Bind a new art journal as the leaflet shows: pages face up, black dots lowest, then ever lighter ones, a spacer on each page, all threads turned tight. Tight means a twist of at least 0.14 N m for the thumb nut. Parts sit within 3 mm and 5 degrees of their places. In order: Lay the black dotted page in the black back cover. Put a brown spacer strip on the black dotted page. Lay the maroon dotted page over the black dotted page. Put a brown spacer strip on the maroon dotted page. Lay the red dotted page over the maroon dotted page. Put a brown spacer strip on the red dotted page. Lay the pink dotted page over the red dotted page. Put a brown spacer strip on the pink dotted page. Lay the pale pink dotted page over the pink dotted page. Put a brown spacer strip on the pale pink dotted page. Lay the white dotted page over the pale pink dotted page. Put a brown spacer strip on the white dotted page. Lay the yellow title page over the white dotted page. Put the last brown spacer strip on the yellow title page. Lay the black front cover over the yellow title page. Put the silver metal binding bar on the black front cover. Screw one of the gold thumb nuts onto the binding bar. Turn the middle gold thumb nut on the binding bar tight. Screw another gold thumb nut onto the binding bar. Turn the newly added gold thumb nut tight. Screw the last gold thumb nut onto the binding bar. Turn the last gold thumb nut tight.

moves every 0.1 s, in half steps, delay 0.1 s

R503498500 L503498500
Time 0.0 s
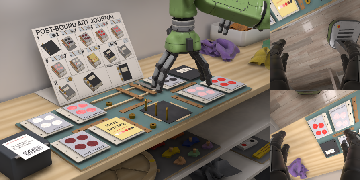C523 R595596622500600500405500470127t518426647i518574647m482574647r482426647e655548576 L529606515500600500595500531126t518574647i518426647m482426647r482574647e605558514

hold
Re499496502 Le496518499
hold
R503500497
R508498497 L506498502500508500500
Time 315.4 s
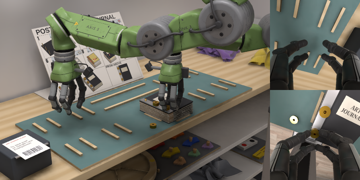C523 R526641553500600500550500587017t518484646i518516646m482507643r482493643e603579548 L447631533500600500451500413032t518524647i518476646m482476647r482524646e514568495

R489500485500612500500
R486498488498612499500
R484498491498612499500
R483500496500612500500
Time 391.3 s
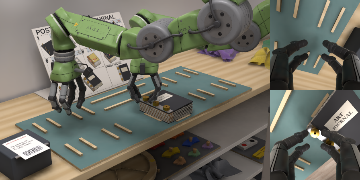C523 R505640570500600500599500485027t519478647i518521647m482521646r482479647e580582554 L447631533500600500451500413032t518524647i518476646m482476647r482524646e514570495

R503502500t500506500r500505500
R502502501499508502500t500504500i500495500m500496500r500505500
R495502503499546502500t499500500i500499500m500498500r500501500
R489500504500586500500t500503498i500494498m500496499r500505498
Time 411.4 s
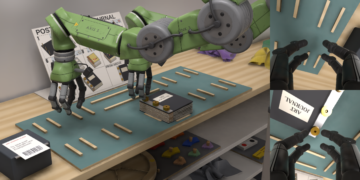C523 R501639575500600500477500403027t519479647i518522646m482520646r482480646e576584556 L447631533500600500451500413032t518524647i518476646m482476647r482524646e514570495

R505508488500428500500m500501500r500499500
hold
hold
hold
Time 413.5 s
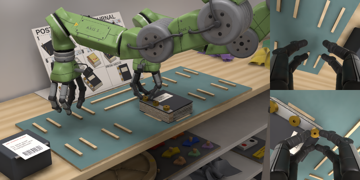C523 R507641578500600500407500536016t519484646i518516646m482507643r482493643e581588556 L447631533500600500451500413032t518524647i518476646m482476647r482524646e514570495

hold
hold
hold
hold
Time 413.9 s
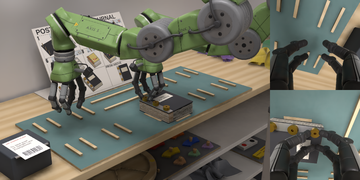C523 R509641578500600500423500564016t519484646i518516646m482507643r482493643e582589556 L447631533500600500451500413032t518524647i518476646m482476647r482524646e514570495

hold
hold
Rt500506498i500493498m500498500r500502500
R500496500500494500500t500501500i500499500m500499500r500501500
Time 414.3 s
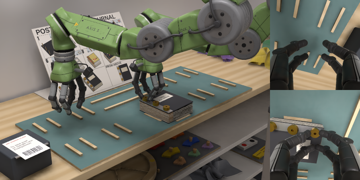C523 R509641578500600500423500564016t519484646i518516646m482507643r482493643e582589556 L447631533500600500451500413032t518524647i518476646m482476647r482524646e514570495

R495492503500456500500t500499500i500501500m500501500r500499500
R489488507500414500500t500499500i500501500m500502500r500498500
R486488507499390502500t500498500i500502500m500503500r500498500
R486490504499386502500t500498500i500503500m500503500r500497500
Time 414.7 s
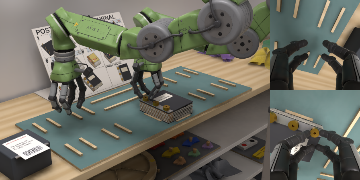C523 R507640578500600500407500538019t519483647i518517646m482508643r482492643e581588556 L447631533500600500451500413032t518524647i518476646m482476647r482524646e514570495

R486494498500386500500t500496500i500503500m500505500r500495500
R487498494502386501500m500508502r500491502
R488498490502386501500m500509502r500491502
R489500488500386500500m500508503r500492503
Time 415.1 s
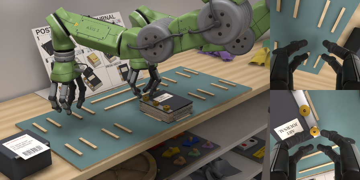C523 R504639578500600500409500458026t519479647i518520646m482513644r482487644e578586557 L447631533500600500451500413032t518524647i518476646m482476647r482524646e514570495

R492498485500386500500
R495498485500386500500i500501500m500503501r500497501
R499498483500386500500
R502500483500386500500
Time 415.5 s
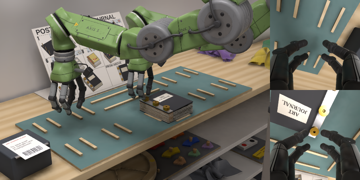C523 R502639576500600500468500405027t519478647i518521646m482520646r482480646e576584556 L447631533500600500451500413032t518524647i518476646m482476647r482524646e514570495

R504498483502386501500r500499500
R509500484502386501500
R513498485500386500500
R515500486500386500500
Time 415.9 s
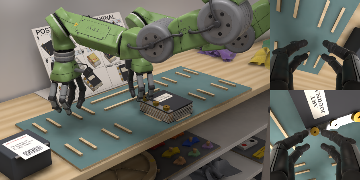C523 R502639572500600500547500412027t519478647i518521646m482521646r482479646e577583555 L447631533500600500451500413032t518524647i518476646m482476647r482524646e514570495

R516504490500386500500
R516510493500394500500
R512508495500432500500
R507502498500472500500
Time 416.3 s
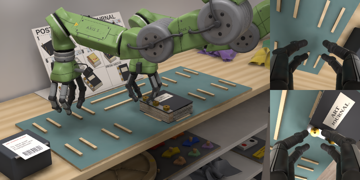C523 R505640570500600500596500472028t519478647i518521646m482521646r482479646e580583554 L447631533500600500451500413032t518524647i518476646m482476647r482524646e514570495

hold
hold
R503500503t500503499i500498500m500499500r500502500
R503502503t500506499i500496500m500496500r500505500
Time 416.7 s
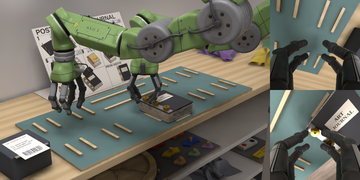C523 R505641570500600500599500485028t519478647i518521646m482520646r482479646e581583554 L447631533500600500451500413032t518524647i518476646m482476647r482524646e514570495

Rt500505500
R502502501500508500500t500504500i500496500m500496500r500505500
R496502502500548500500t500499500i500496500m500496500r500504500
R489500504500592500500t500502499i500496499m500497499r500503499
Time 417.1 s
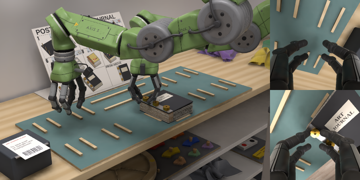C523 R505641570500600500598500482020t519483647i518519646m482517646r482483646e580583554 L447631533500600500451500413032t518524647i518476646m482476647r482524646e514570495

R487498510500614500500t500506498i500492497m500493498r500507497
R487498512502618501500t500508497i500490496m500492497r500509496
R491498516502620501500t500508497i500489495m500492496r500509496
R494498516499620502500i500488495
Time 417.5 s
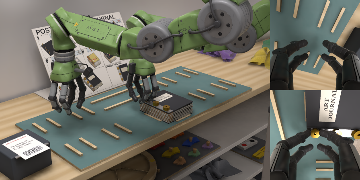C523 R502641572500600500562500421017t518484646i518517646m482511644r482490644e577583555 L447631533500600500451500413032t518524647i518476646m482476647r482524646e514570495

R498498517499620502500m500497499
R503496518500620500500
R506496518500620500500
R508498518500620500500
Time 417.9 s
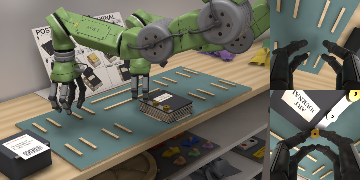C523 R502641575500600500481500402016t518485646i518517646m482507643r482494642e576584556 L447631533500600500451500413032t518524647i518476646m482476647r482524646e514570495

R514498515500620500500
R514496512500612500500
R510498506500572500500
R505498504502528501500
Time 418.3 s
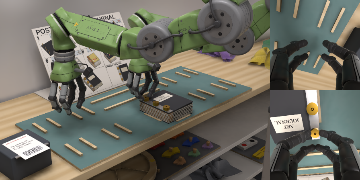C523 R504641578500600500414500449016t519485646i518516646m482507643r482494642e578586557 L447631533500600500451500413032t518524647i518476646m482476647r482524646e514570495

hold
hold
R502496501t500506498i500492497m500499499r500501500
R502494501500492500500t500502499i500497499m500499500
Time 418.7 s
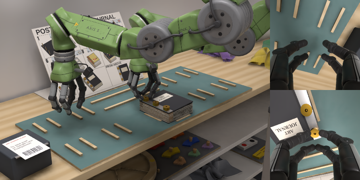C523 R504641578500600500408500460016t519484646i518516646m482507643r482494642e578586557 L447631533500600500451500413032t518524647i518476646m482476647r482524646e514570495

R496490499500458500500t500499500i500501500m500501500r500499500
R491488495502420501500t500499500i500501500r500499500
R493490486509400511500t500498500i500502500m500502500r500498500
R499496483516404519500t500496500i500504500m500507501r500493501
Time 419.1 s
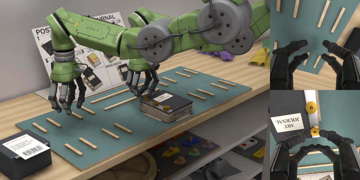C523 R503640578499600500423500436018t519484646i518517646m482508643r482493643e577585557 L447631533500600500451500413032t518524647i518476646m482476647r482524646e514570495

R502502489511438515500m500510502r500490502
R504506495505476507500i500502501m500510503r500490503
R503506500t500498501i500501501m500507503r500492503
Rm500505502
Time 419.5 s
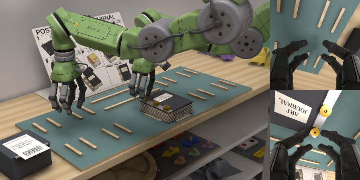C523 R502640576489599505460500409025t519480646i518520646m482516645r482484645e583588554 L447630533500600500451500413032t518524647i518476646m482476647r482524646e514570495

Rr500497501
hold
R503498500t500503500i500497500m500497500r500502500
R503500500t500506500i500495500m500495500r500505500
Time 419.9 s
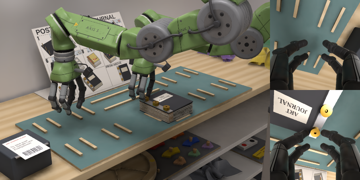C523 R502641576489599505459500409027t519478647i518521647m482521647r482479646e584588554 L447631533500600500451500413032t518524647i518476646m482476647r482524646e514570495

R501504498i500495500m500495500
R501506498t500506500i500495500m500495500r500505500
R503506500t500501500i500500499m500495500r500505500
R503508500m500495500r500505500
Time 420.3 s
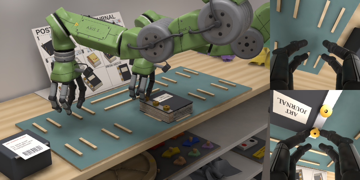C523 R502641576489599505459500409019t519483647i518517647m482516647r482484647e583588554 L447631533500600500451500413032t518524647i518476646m482476647r482524646e514570495

Rt500506497i500490496m500493497r500507497
R503508497t500515494i500476491m500481491r500518491
Rt500524489i500465483m500472483r500528483
Rt500525488i500464481m500474484r500525485
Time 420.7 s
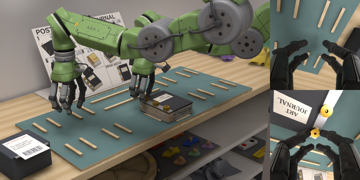C523 R502641576489599506459501409016t519485646i518517646m482507644r482493644e583588554 L447631533500600500451500413032t518524647i518476646m482476647r482524646e514570495

R504506498499504502500m500476485
R506506502499524502500
R507506504499546502500i500466481
R509506505499560502500
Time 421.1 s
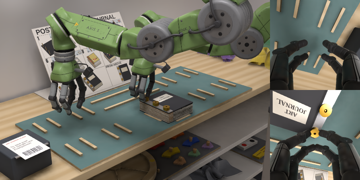C523 R502641576489599506454500411014t519486646i518515646m482505643r482495643e583588554 L447631533500600500451500413032t518524647i518476646m482476647r482524646e514570495

R509506505499562502500
R510508503498562499500
R510506503498562499500
R510506503500564500500
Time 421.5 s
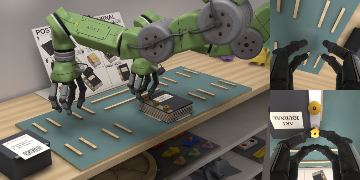C523 R503641578492599510422500438014t518486646i518515646m482505643r482495643e582588554 L447631533500600500451500413032t518524647i518476646m482476647r482524646e514570495

R510504501499560502500
R508504499499538502500
hold
R503504500502504501500
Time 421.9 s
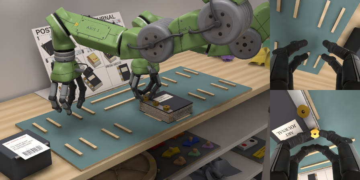C523 R505641578496599511404500471015t518485646i518515646m482505643r482495643e581588554 L447631533500600500451500413032t518524647i518476646m482476647r482524646e514570495

hold
hold
R501498498500500500500
hold
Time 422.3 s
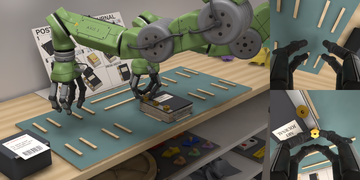C523 R505641579496599512404500472015t518485646i518515646m482505643r482495643e582588554 L447631533500600500451500413032t518524647i518476646m482476647r482524646e514570495

hold
R503500500
R503498500500500500500
hold
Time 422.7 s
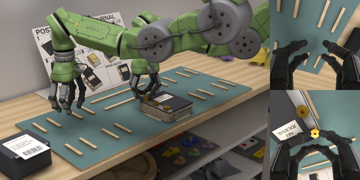C523 R505641579497599512404500472015t519485646i518515646m482505643r482495643e582588554 L447631533500600500451500413032t518524647i518476646m482476647r482524646e514570495

Rm500477485
Rm500478485r500522486
Rt500523489i500467482m500480486r500520487
Rt500511495i500483493m500491494r500509494
Rt500499500i500499500m500503500r500497500
Ri500501500m500504501r500495501
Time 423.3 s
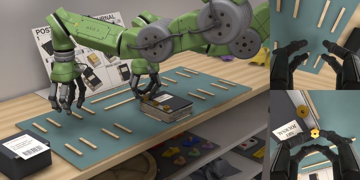C523 R505641579497599512404500472015t519485646i518516646m482505642r482495642e581588554 L447631533500600500451500413032t518524647i518476646m482476647r482524646e514570495

Rt500499500i500501500m500505501r500495501
Rt500499500i500502500
Rt500497499i500503499m500503500r500497500
Rt500494500i500505500m500509502r500491502
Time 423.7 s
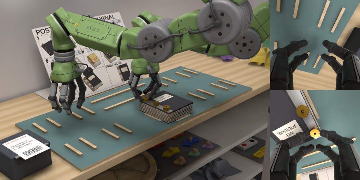C523 R505641578497599512404500472020t519483646i518518647m482510643r482490643e581588554 L447631533500600500451500413032t518524647i518476646m482476647r482524646e514570495

Ri500504500m500510503r500490503
Rt500498501i500501501m500509503r500491503
Rm500506502
R503496500
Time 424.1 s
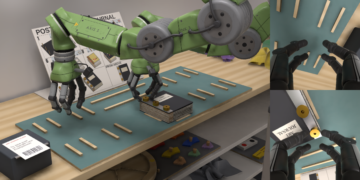C523 R505641578497599512404500472029t519478646i518522646m482519646r482481645e581588554 L447631533500600500451500413032t518524647i518476646m482476647r482524646e514570495

R503494500
R500492497497486500500
R497494497490464497500m500499500
R494494498487446494500
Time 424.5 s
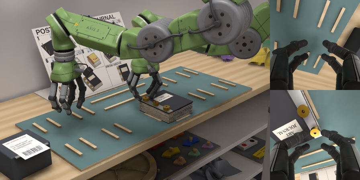C523 R505640578497599511405500469027t519478647i518521647m482522647r482479646e581588554 L447631533500600500451500413032t518524647i518476646m482476647r482524646e514570495

R493496499485440493500m500499500
R494496498493440496500
R497496495502440504500
R501496490509438511500m500501500
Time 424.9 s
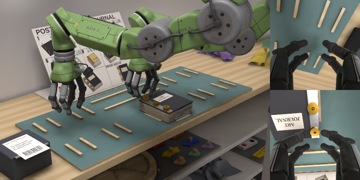C523 R503640578499600501425500434027t519478647i518521647m482521647r482479646e578586556 L447631533500600500451500413032t518524647i518476646m482476647r482524646e514570495

R502498489510440513500
R501500493507454511500
R500506497
R501508498
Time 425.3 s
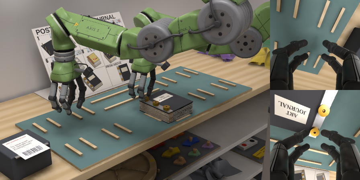C523 R502639576490599505457500410027t519478647i518521647m482522647r482479646e583587554 L447631533500600500451500413032t518524647i518476646m482476647r482524646e514570495

R502504501502500501500
R503500500
hold
hold
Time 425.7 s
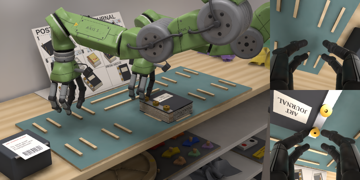C523 R502641576489599505459500409027t519478647i518521647m482522647r482479646e583588554 L447631533500600500451500413032t518524647i518476646m482476647r482524646e514570495

hold
R503502500t500504500i500496500m500497500r500502501
R503504500t500510500i500494500m500491500r500508501
R503506500t500506500i500494500m500489500r500510500
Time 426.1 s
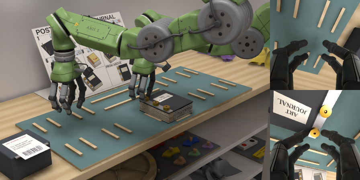C523 R502641576489599505459500409026t519479647i518521647m482522647r482479646e584588554 L447631533500600500451500413032t518524647i518476646m482476647r482524646e514570495

Rt500506500i500494500m500495500r500506500
R503508497t500502499i500497499m500498500
Rt500511496i500484494m500489495r500512495
R504510498t500520491i500473487m500477488r500524488
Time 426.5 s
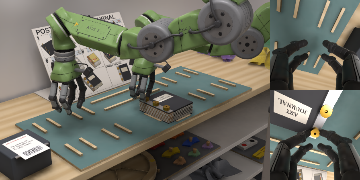C523 R502641576489599506459501409018t519484647i518517648m482513647r482487647e583588554 L447631533500600500451500413032t518524647i518476646m482476647r482524646e514570495

Rt500525487i500466481m500471482r500529482
R504508498m500477486r500523486
R504508498497504500500t500523489i500467482m500479488r500521487
R504508501497524500500t500525488i500465480m500477486r500523486
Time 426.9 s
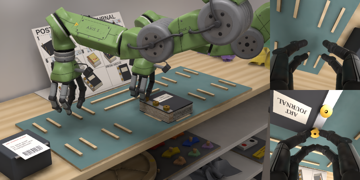C523 R502641576489599506459501409015t519486646i518516647m482505643r482495643e583588554 L447631533500600500451500413032t518524647i518476646m482476647r482524646e514570495

R507508504500548500500m500476486
R509508502500560500500
R509506502499562502500
R510508503499562502500
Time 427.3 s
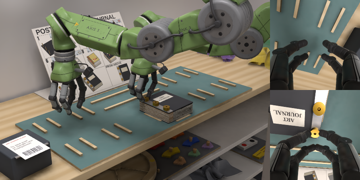C523 R503641577491599509433500426014t518486646i518515647m482505643r482495643e583588554 L447631533500600500451500413032t518524647i518476646m482476647r482524646e514570495

R510506503499562502500
R510506501500562500500
R510504501500560500500
R508504499500540500500
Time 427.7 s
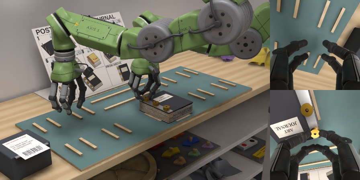C523 R504641578495599512408500461014t518486646i518515647m482505643r482495643e582588554 L447631533500600500451500413032t518524647i518476646m482476647r482524646e514570495

R504504498
hold
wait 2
R501500498500500500500
hold
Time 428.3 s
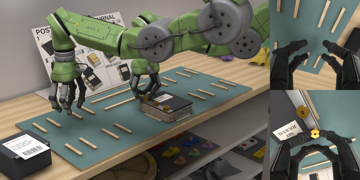C523 R505641578497599512404500472014t518486646i518516647m482505643r482495643e581588554 L447631533500600500451500413032t518524647i518476646m482476647r482524646e514570495

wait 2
R503498500500500500500
hold
Rm500477486
Rm500478486r500522486
Rm500480486r500520486
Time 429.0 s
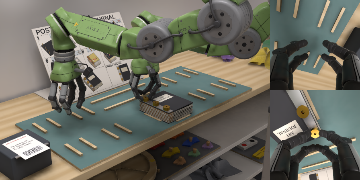C523 R505641578498599512404501472014t519486646i518516647m482505643r482495643e581588554 L447631533500600500451500413032t518524647i518476646m482476647r482524646e514570495

Rt500513495i500481492m500490494r500510494
Rt500499500i500499500m500503500r500497500
Ri500501500m500504501r500496501
Rt500499500i500501500m500505501r500495501
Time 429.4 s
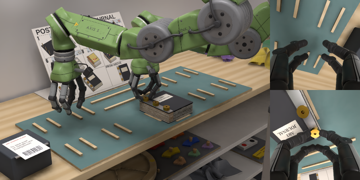C523 R505641578497599512404501472017t519484647i518517647m482507643r482494643e581588554 L447631533500600500451500413032t518524647i518476646m482476647r482524646e514570495

Rt500499499i500502499m500504500r500496500
Rt500498499m500503500r500497500
Rt500494500i500505500m500509502r500491502
Ri500504500m500510503r500490503
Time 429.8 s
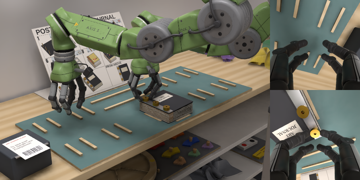C523 R505641578497599512404501472021t519482646i518519646m482511643r482489643e581588554 L447631533500600500451500413032t518524647i518476646m482476647r482524646e514570495

Rt500497501i500502500m500509503r500490503
hold
R503498500m500503501
R503494500500502503500
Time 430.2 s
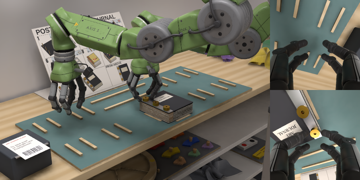C523 R505641578497599512404501472028t519478647i518522647m482521646r482479646e581588554 L447631533500600500451500413032t518524647i518476646m482476647r482524646e514570495

R501492498496488502500
R497492497491464498500m500499500
R494494498487446494500m500499500
R493496499485440493500
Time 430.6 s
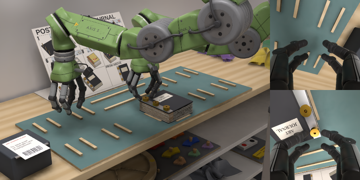C523 R504640578496600507410500457028t519478647i518522647m482522646r482478646e581587554 L447631533500600500451500413032t518524647i518476646m482476647r482524646e514570495

R494496498491440495500
R497496495502440501500
R499496492509440511500
R501498490511440515500
